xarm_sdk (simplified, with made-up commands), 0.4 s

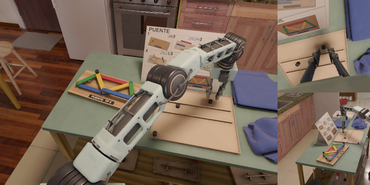R 513 -501 62, 1 -1 -100, -18 -98 1, 31. Base. Camera -128 -148 748, 69 0 -72, 0 -100 0
arm.set_servo_cartesian([512.6, -500.7, 62.2, 179.6, -0.4, -10.1])
arm.set_gripper_position(189)
base.move(0.0, 0.0, 0.0)

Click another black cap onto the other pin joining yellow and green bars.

arm.set_servo_cartesian([514.0, -501.6, 35.7, 179.4, -0.5, -10.1])
base.move(-0.1, 0.0, 0.0)
